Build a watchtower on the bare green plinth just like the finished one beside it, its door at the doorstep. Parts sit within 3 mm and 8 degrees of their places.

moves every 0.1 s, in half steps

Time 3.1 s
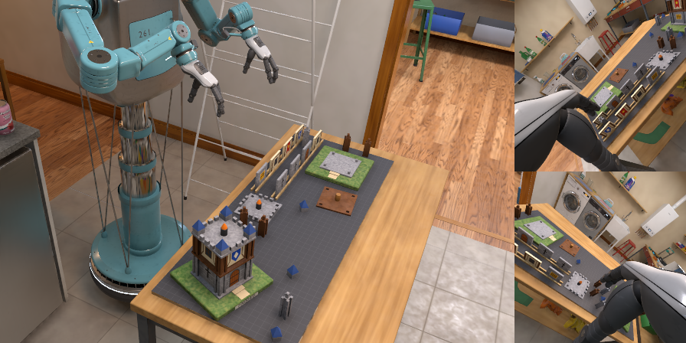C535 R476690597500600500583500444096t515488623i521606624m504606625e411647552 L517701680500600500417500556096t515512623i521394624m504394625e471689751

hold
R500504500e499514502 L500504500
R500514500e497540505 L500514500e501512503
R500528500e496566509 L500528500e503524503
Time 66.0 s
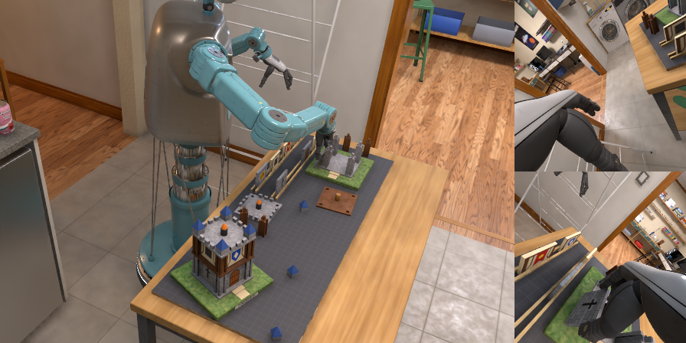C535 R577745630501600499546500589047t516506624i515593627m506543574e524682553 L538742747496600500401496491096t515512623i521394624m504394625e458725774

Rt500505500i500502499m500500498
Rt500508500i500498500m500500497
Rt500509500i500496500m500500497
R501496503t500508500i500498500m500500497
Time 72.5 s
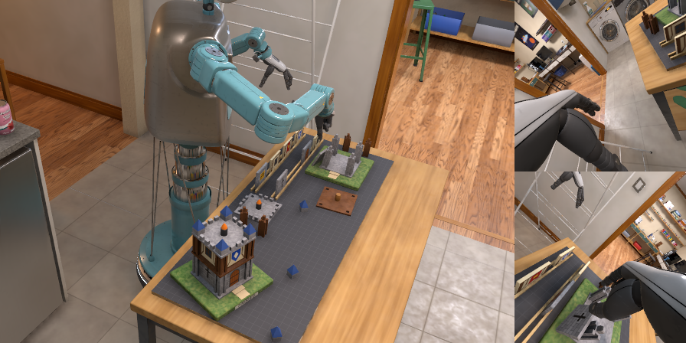C535 R575732635503600498546500589018t515539625i515601625m506544574e526677553 L538742747496600500401496491096t515512623i521394624m504394625e458725774

Rt500504500
Rt500504499i500497501
Rt501507497i500493502m500500497
Rt500501500i500499500m499500500
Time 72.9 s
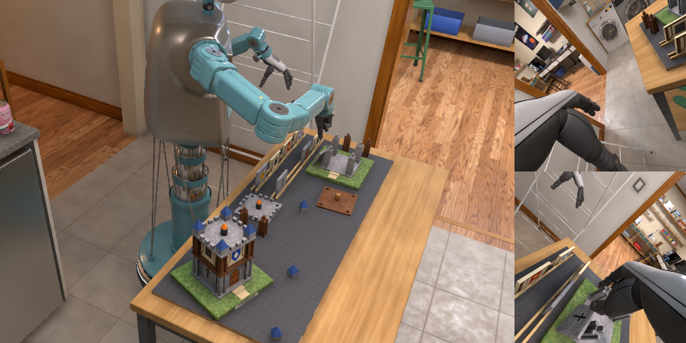C535 R575732635503600498546500589011t516545624i515598626m506544574e526677553 L538742747496600500401496491096t515512623i521394624m504394625e458725774

Ri500499499m500500501
Ri500501499
hold
Ri500504498
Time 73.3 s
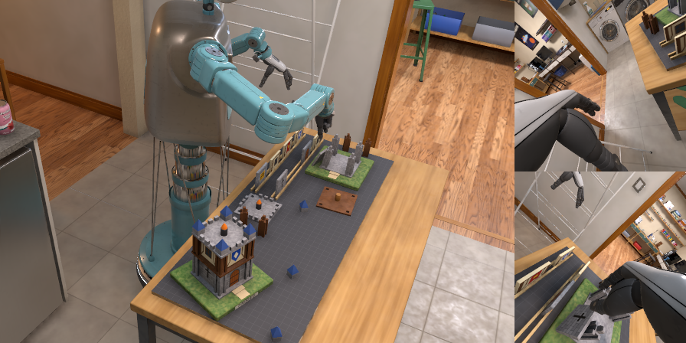C535 R575732635503600498546500589010t516544624i516594627m506544575e526677553 L538742747496600500401496491096t515512623i521394624m504394625e458725774

hold
Rt500500499i500507498
Rt500504498i500503499m500500498
Rt501507497i500498501m500500497
Rm500500497
Rm500500497
Rt500502499m500500497
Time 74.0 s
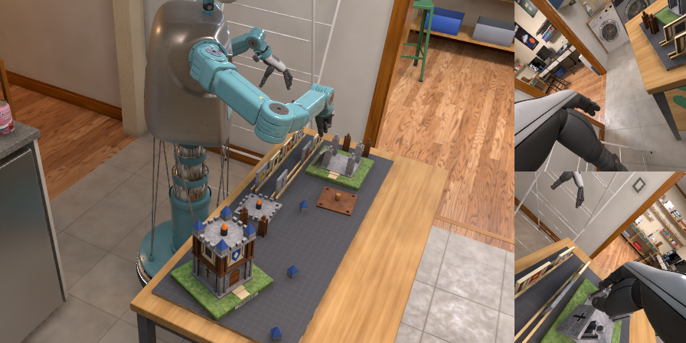C535 R575732635503600498546500589002t516550622i516591628m506544571e526677553 L538742747496600500401496491096t515512623i521394624m504394625e458725774

Rt499493503i500506498m500500503
Ri500504498
hold
Ri499498499
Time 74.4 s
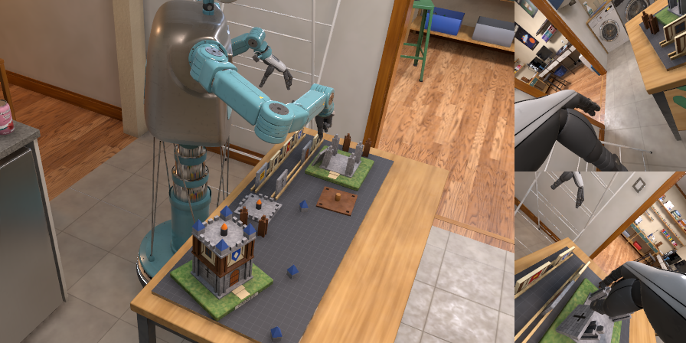C535 R575732635503600498546500589010t515543625i515594625m506544574e526677553 L538742747496600500401496491096t515512623i521394624m504394625e458725774

Ri500496500
Ri500496500
Rt500498500i500495500
hold
Ri500496500
Ri500495500
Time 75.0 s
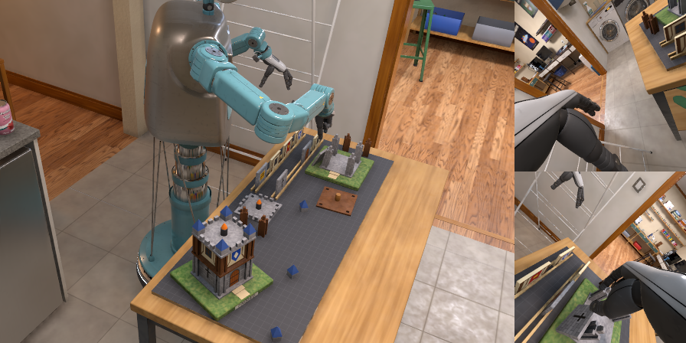C535 R575732635503600498546500589009t515542624i515588625m506544574e526677553 L538742747496600500401496491096t515512623i521394624m504394625e458725774

Ri500495500
Ri500495500
Ri500495500
Ri500495500
